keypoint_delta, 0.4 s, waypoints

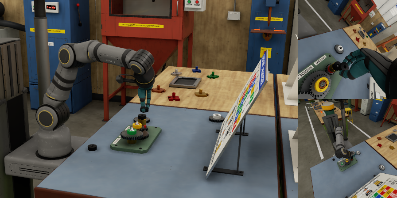R -9 457 1399, 0 100 0, 20 0 98, 23, tips 13 22 104, 21 57 105, 6 57 105. Base. Camera 558, 0 29 96, 100 -1 0

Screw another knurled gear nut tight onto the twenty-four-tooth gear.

R479512451504499513492499485t501515496i499493498m500494498 B500500500
